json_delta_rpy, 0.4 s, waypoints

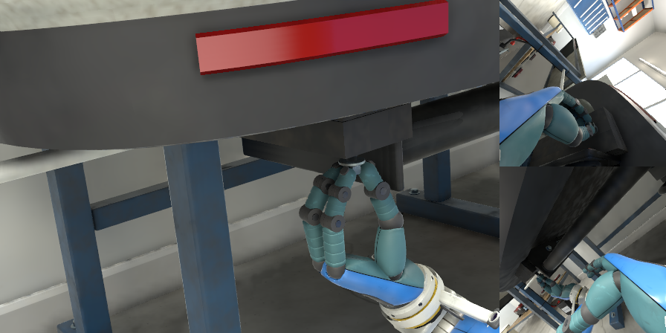R 346 46 98, 12 99 0, 99 -12 0, 96, tips 15 -12 123, 21 106 124, 4 106 125. L 451 245 175, 0 0 100, -28 -96 0, 6, tips 18 -36 123, 23 -57 124, 6 -57 124. Base. Camera 8 667 363, 79 -56 -27, -60 -79 -11

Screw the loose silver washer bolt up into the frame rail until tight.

{"right": {"position": {"x": 0.1, "y": 0.1, "z": -0.1}, "index": {"index_x": 0.0, "index_y": 0.4, "index_z": 1.0}}, "left": {"position": {"x": 0.2, "y": 0.3, "z": -0.3}, "rotation": {"roll": 0.3, "pitch": -0.1, "yaw": -27.4}, "grip": 0.11, "thumb": {"thumb_x": -1.0, "thumb_y": 2.0, "thumb_z": 0.0}, "index": {"index_x": 0.0, "index_y": -3.0, "index_z": 0.0}, "middle": {"middle_x": 0.0, "middle_y": -3.0, "middle_z": 0.0}}}
